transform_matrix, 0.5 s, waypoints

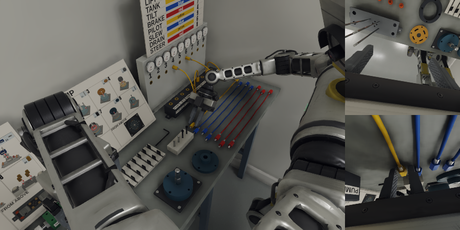R 488 -150 17, 4 64 -77, -100 5 0, 22. L 386 406 317, 0 0 -100, 0 -100 0, 110. Base. Camera 117 502 735, 45 -60 -67, -82 -57 -4
right matrix: -0.037 -0.999 0.035 0.488 -0.771 0.051 0.635 -0.150 -0.636 -0.004 -0.772 0.017; gripper: 0.022
left matrix: 1.000 0.000 0.001 0.386 0.000 -1.000 0.000 0.406 0.001 0.000 -1.000 0.317; gripper: 0.110
base: 0.000 0.000 0.000

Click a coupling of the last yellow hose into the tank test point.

right matrix: -0.042 -0.999 0.029 0.488 -0.770 0.051 0.636 -0.150 -0.637 0.005 -0.771 0.017; gripper: 0.000
left matrix: 1.000 0.000 0.000 0.387 0.000 -1.000 0.000 0.406 0.000 0.000 -1.000 0.317
